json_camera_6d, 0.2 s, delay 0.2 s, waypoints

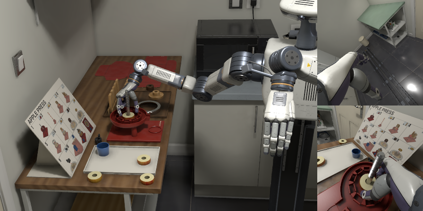R -142 30 2019, 17 98 8, -91 19 -36, 43, tips 16 6 124, 15 85 125, 6 45 63, -10 42 56, -22 41 51. L 309 94 1191, 4 89 46, 31 -45 84, 96, tips 15 12 123, 21 -106 124, 4 -106 125, -13 -107 122, -28 -104 102. Base. Camera 1059, -4 -89 -46
{"right": {"position": [-0.142, 0.030, 2.019], "rotation": [0.367, 0.008, -0.930, -0.914, 0.186, -0.360], "gripper": 0.043, "thumb": [0.016, 0.006, 0.124], "index": [0.015, 0.085, 0.125], "middle": [0.006, 0.045, 0.063], "ring": [-0.010, 0.042, 0.056], "little": [-0.022, 0.041, 0.051]}, "left": {"position": [0.309, 0.094, 1.191], "rotation": [-0.950, -0.108, 0.292, 0.308, -0.448, 0.839], "gripper": 0.096, "thumb": [0.015, 0.012, 0.123], "index": [0.021, -0.106, 0.124], "middle": [0.004, -0.106, 0.125], "ring": [-0.013, -0.107, 0.122], "little": [-0.028, -0.104, 0.102]}, "base": [0.000, 0.000, 0.000]}

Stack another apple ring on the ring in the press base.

{"right": {"position": [-0.144, -0.048, 1.974], "rotation": [0.364, 0.003, -0.932, -0.914, 0.193, -0.356], "gripper": 0.042, "thumb": [0.015, 0.008, 0.124], "index": [0.015, 0.085, 0.125], "middle": [0.006, 0.044, 0.069], "ring": [-0.010, 0.041, 0.062], "little": [-0.021, 0.039, 0.056]}, "left": {"position": [0.311, 0.094, 1.192], "rotation": [-0.951, -0.108, 0.291, 0.308, -0.448, 0.839], "gripper": 0.096, "thumb": [0.015, 0.012, 0.123], "index": [0.021, -0.106, 0.124], "middle": [0.004, -0.106, 0.125], "ring": [-0.013, -0.107, 0.122], "little": [-0.028, -0.104, 0.102]}, "base": [0.000, 0.000, 0.000]}
